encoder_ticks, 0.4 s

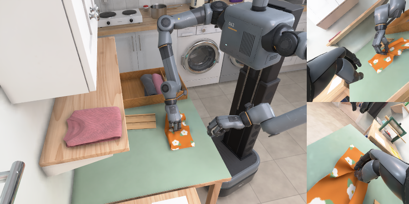R joints 79 39 -118 96 37 -8 47, 504 23 844, 0 -1 -100, 34 94 0, 0, tips 17 43 121, 25 58 123, 6 55 123, -14 43 56. L joints 12 97 -61 123 -77 -20 151, 430 224 953, 37 -20 -91, -80 42 -43, 18, tips 17 -29 123, 25 -64 125, 6 -64 124, -13 -40 66. Torso joints 748. Base. Camera 956 689 1699, -34 -69 -64, -88 47 -5
2941,2491,705,3141,2469,1952,2585,0,17,43,121,25,58,123,6,55,123,-14,43,56,2179,3154,1356,3446,1169,1816,3761,18,17,-29,123,25,-64,125,6,-64,124,-13,-40,66,748,0,0,2048

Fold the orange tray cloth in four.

2982,2509,694,3179,2487,1947,2592,0,18,52,117,25,52,121,6,51,121,-13,43,56,2179,3154,1356,3446,1169,1816,3761,19,17,-29,123,25,-64,125,6,-64,124,-13,-40,66,748,0,0,2048
